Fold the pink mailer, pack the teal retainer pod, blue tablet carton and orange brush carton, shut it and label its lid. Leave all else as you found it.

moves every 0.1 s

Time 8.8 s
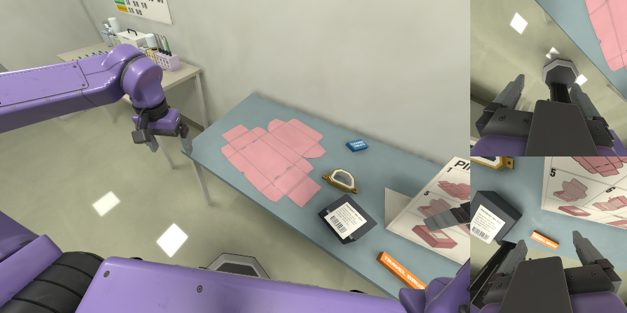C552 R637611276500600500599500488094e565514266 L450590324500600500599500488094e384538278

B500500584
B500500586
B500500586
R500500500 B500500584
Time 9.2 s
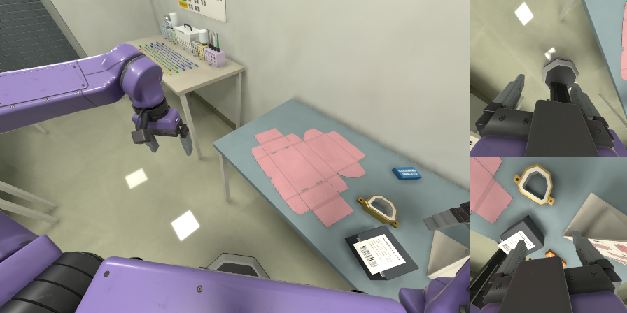C552 R637611276500600500599500488094e566514266 L450590324500600500599500488094e384538278

B500500580
B500500575
B500500569
B500500562
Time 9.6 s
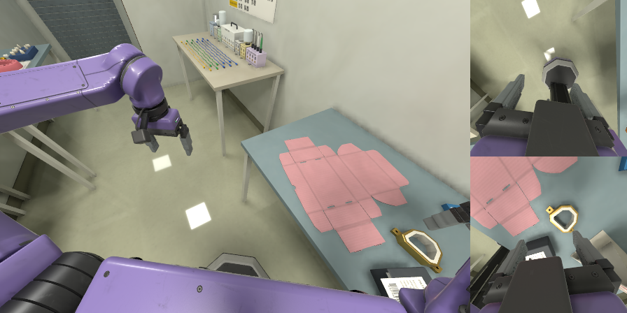C552 R637611276500600500599500488094e565514266 L450590324500600500599500488094e384538277

B500500553
R500500499 B500500543
B500500531
R501500498 L501500500 B500500520
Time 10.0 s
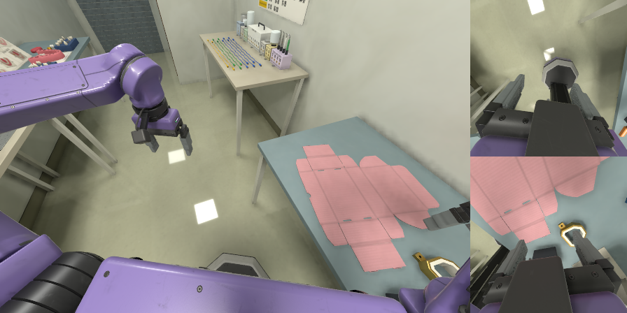C552 R637611276500600500599500488094e565514267 L450590324500600500599500488094e383538276

hold
L502500501 B506500502
R501500499 B516500499
L501500502 B529500500
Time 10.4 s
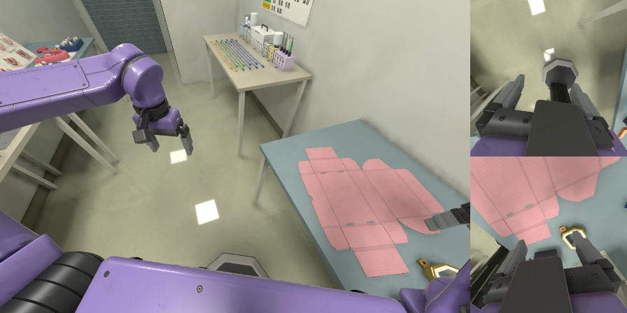C552 R637611276500600501599500488094e564514268 L451590325500600501599500488094e382538276

B540500500
B550500501
B558500501
B564500501
